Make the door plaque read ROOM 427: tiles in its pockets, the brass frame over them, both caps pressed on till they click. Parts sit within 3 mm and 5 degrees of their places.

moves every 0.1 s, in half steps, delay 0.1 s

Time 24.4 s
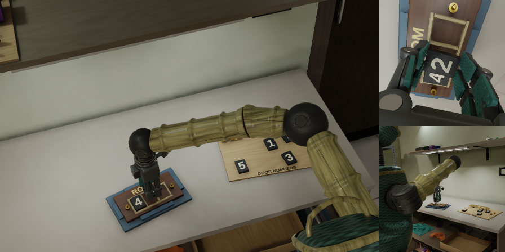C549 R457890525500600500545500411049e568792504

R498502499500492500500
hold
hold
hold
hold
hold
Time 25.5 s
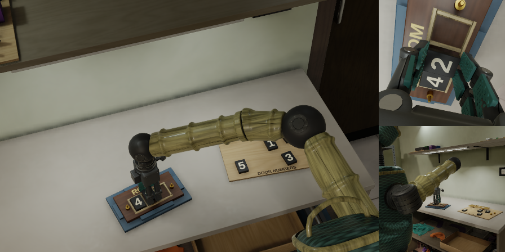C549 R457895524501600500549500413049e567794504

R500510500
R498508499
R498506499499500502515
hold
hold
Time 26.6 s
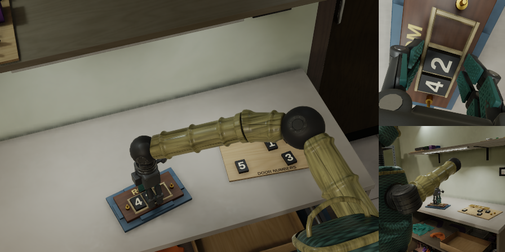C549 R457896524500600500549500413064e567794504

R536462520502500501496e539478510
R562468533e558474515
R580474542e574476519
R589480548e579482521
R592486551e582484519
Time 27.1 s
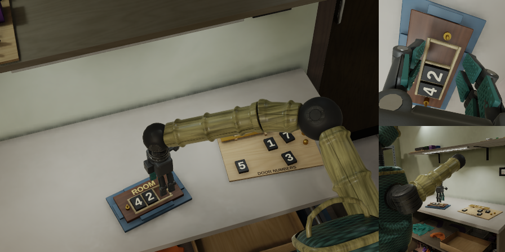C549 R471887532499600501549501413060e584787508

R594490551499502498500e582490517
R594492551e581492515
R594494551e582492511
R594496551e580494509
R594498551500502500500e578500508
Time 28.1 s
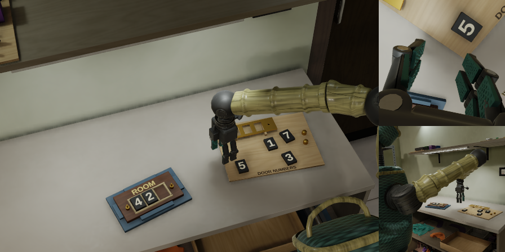C549 R523885560499600500547501412060e628786513

R594504551e567510497
R594506551e563510496
R594508551e561512495
R593508549500502500500e559516495
R593508549e555516494
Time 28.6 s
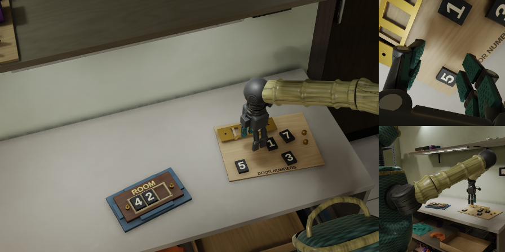C549 R549887574500600500546500411060e646789512

R592510551e552516493
R585512547e545518495
R576516541e538518496
R565516536500502500500e530518497
R551516528e521514497
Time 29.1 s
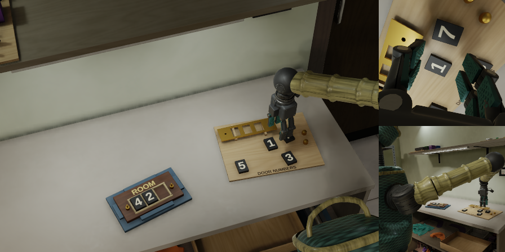C549 R573890587499600500545500411060e658794510

R536514520501502498500e515514500
R522512510e508510500
R511510505
R505508503
hold
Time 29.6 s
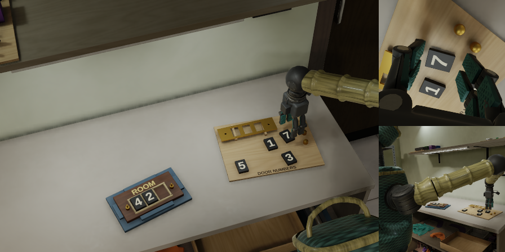C549 R580894591500600500544500410060e660797510

hold
hold
R495510495500500500497
R493522494
R495528497
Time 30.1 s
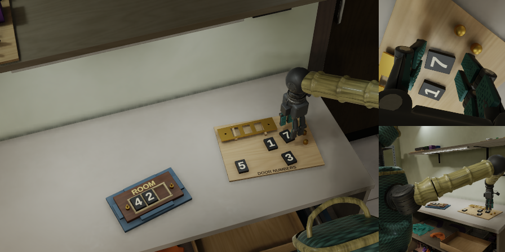C549 R580897590500600500544500410057e660798511

R498526499
R499520498
R499514498
R498508499
hold
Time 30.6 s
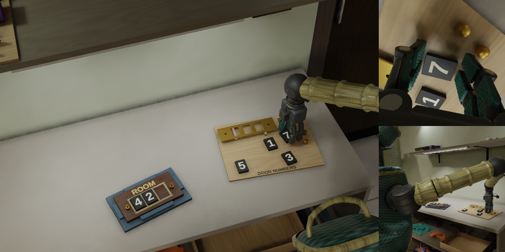C549 R580902590500600500544500410057e659800512

R500500500
R501500498500500500460
R500500500500500500460
R500498500500500500460
R498500499500500500490
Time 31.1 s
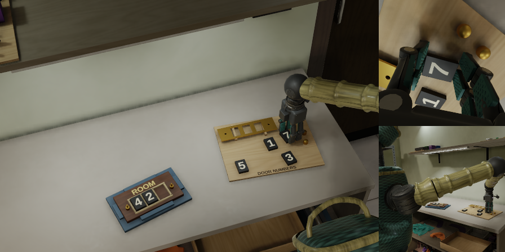C549 R580902590500600500544500410049e659800512

R498500499500500500490
R500498500500500500490
hold
hold
R499500498
hold
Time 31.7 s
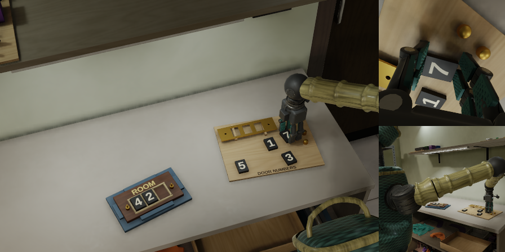C549 R580902590500600500544500410049e659800512

hold
hold
R500486500
R498472499
R489456493e503484495
R477448486e500478494
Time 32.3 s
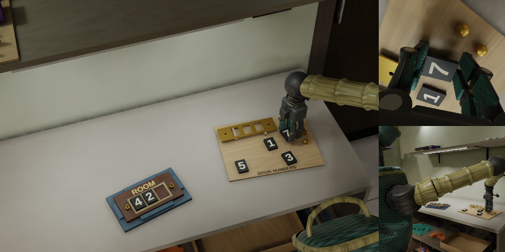C549 R579897590500600500544500410049e659797511

R451448473e482472497
R426454460500498500500e469470500
R413464454e458472503
R407472451e449474505
R406480449e447478505
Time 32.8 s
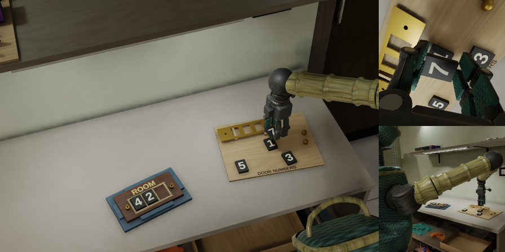C549 R560886580500600500545500411049e650789511

R404482448e445482506
R404486448500498500500e441484505
R404490448e437484504
R404492448e435488504
R404492448e433490503
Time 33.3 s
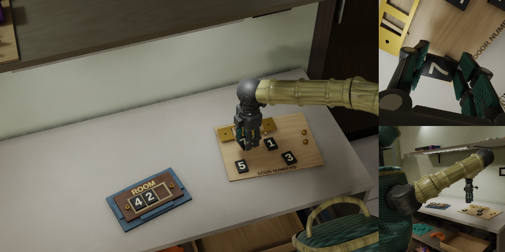C549 R534882566500600500546500411049e633785512

R404496448499498502500e431494503
R404498448e429496502
R404500448e426496499
R404502448500498500500e422498498
R404504448e422502496
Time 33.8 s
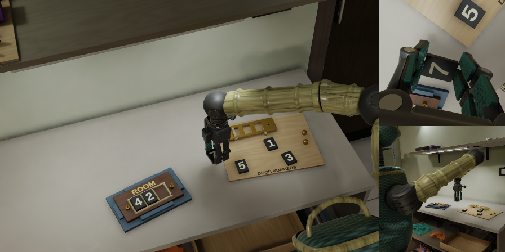C549 R507882551500600500547500412049e613783512

R406504449e421504494
R404506448e420508491
R406508449e420508489
R411514452e423512488
R420516456499498502500e431514488
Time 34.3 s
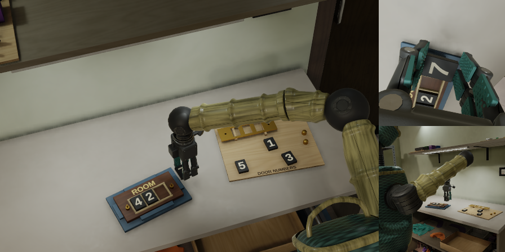C549 R481884538500600500547500412049e591786510

R435518464e443516489
R447516472e453516492
R464518478
R476518488502498501500
R489514495
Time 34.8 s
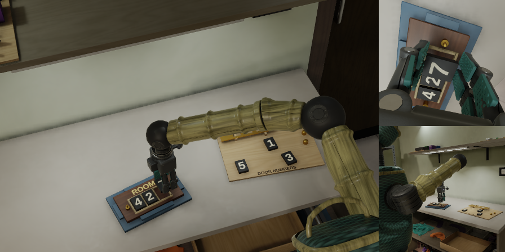C549 R468889531500600500549500413049e578789507

R497508497
R501504498
hold
hold
R500510500
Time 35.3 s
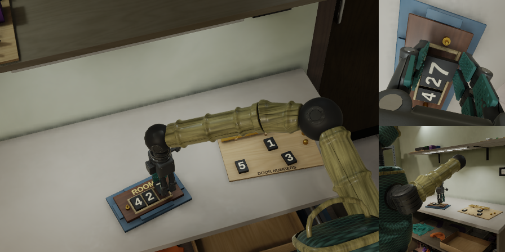C549 R468891530500600501549501413049e578790507

R500520500
R500524500
R500520500
R500516500
R500512500
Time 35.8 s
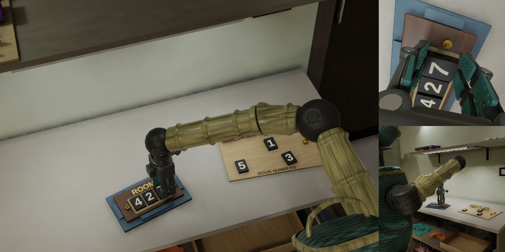C549 R468896531500600501549501413049e577792508

R500510500
R500506500500500500515
hold
hold
hold
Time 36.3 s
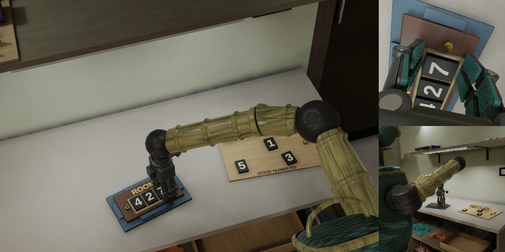C549 R468898531500600501549501413064e576793508

hold
hold
R500486500e506498502
R502474501e510492501
R517462513e522482502
R534458529500500500509e536478505
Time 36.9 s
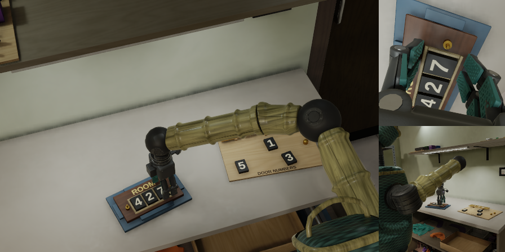C549 R469893532500600501549501413064e579791508

R555462550500502500500e553480510
R570470564500504500500e564490515
R578480572498506499500
R582486573498508499500
R584492574500508500500e565498513
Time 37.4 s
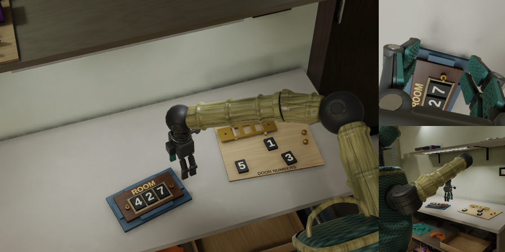C549 R488885549500600500545500411073e596788511

R584494574500508500500e562506514
R584498576500508500500e559508511
R582500575500508500500e555510510
R580504573501508498500e551514509
R584506574501508498500e547514508
